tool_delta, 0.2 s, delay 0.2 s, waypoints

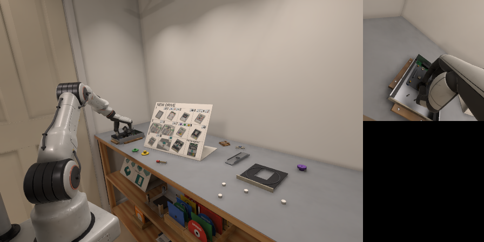R -432 397 1268, 3 100 2, 74 -4 67, 2, tips 25 49 154, 26 83 155, 9 61 104, -14 57 93, -30 56 84. Base. Camera 419, -2 23 97, 100 7 0

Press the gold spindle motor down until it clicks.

R498498513500500500503t499499502i499504502m500500502r500500500l500500500 B500500500
